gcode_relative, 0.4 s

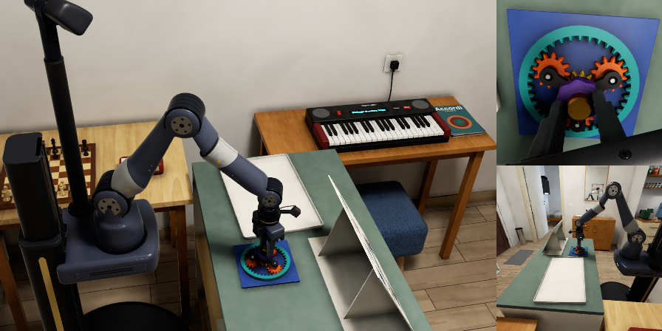R 497 -134 73, 0 0 -100, 32 -95 0, 31. Base. Camera 140 -1382 1378, 18 77 -61, 98 -21 3

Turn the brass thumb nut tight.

G91 G1 X-0.1 Y0.7 Z-0.6 A0.0 B-0.4 C44.7 S30.8
